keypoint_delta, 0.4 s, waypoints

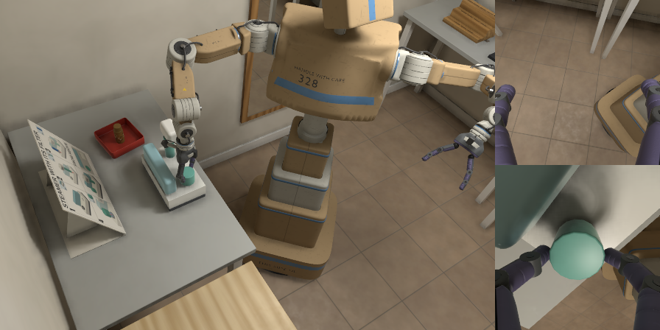R -131 1199 958, 0 100 0, 33 0 94, 52, tips 0 -35 146, 0 34 147. L 742 1050 894, -54 73 -42, -68 -9 73, 126, tips 0 75 146, 0 -74 147. Base. Camera 1320, 6 76 64, 100 -7 0

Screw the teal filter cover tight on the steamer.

R499500500533501488467501511t500496500i500504500 L500500500500500500500500500 B500501500
